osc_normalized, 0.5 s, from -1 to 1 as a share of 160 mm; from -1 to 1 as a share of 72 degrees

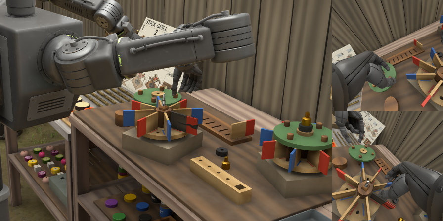R 481 -84 202, -5 25 -97, 97 25 1, 37, tips 13 15 105, 17 64 106, 4 64 105, -11 65 102, -23 68 92. L 520 101 213, -3 -30 -95, -100 8 0, 14, tips 13 -20 104, 13 -58 106, 5 -37 62, -8 -34 56, -18 -33 50. Base. Camera -557 -1137 705, 64 68 -36, 74 -68 3

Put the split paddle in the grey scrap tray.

[-0.027, -0.024, -0.093, -0.001, 0.001, 0.006, 0.07, 0.000, 0.007, 0.000, 0.000, 0.000, 0.000, 0.000, 0.000, 0.000, 0.000, 0.000, 0.000, 0.001, -0.008, 0.001, -0.267, -0.578, -0.009, -0.022, 0.002, -0.115, 0.58, 0.000, 0.000, 0.000, 0.000, 0.000, 0.000, 0.000, 0.000, 0.000, 0.000, 0.000, 0.000, 0.000, 0.000, 0.000, 0.000, 0.000, 0.000]
